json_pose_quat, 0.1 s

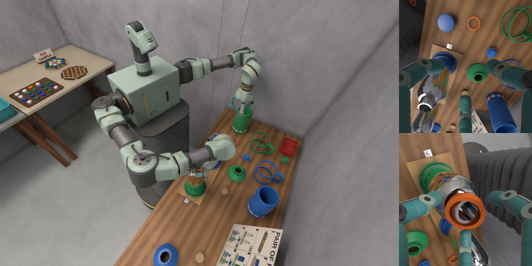R 422 -43 274, -39 -12 -91, -82 49 29, 68, tips 0 -42 147, 36 21 147, -36 21 147. L 370 329 344, 0 -1 -100, 42 91 -1, 61, tips 0 39 147, 34 -19 147, -34 -19 147. Base. Camera 698 -355 1025, -42 47 -78, 71 70 4
{"right": {"position": [0.422, -0.043, 0.274], "rotation": [0.205, 0.503, -0.838, -0.049], "gripper": 0.068, "thumb": [0.000, -0.042, 0.147], "index": [0.036, 0.021, 0.147], "middle": [-0.036, 0.021, 0.147]}, "left": {"position": [0.370, 0.329, 0.344], "rotation": [0.001, -0.215, -0.977, 0.004], "gripper": 0.061, "thumb": [0.000, 0.039, 0.147], "index": [0.034, -0.019, 0.147], "middle": [-0.034, -0.019, 0.147]}, "base": [0.000, 0.000, 0.000]}

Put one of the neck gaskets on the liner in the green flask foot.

{"right": {"position": [0.424, -0.043, 0.274], "rotation": [0.245, 0.498, -0.830, -0.057], "middle": [-0.037, 0.021, 0.147]}, "left": {"gripper": 0.062}}
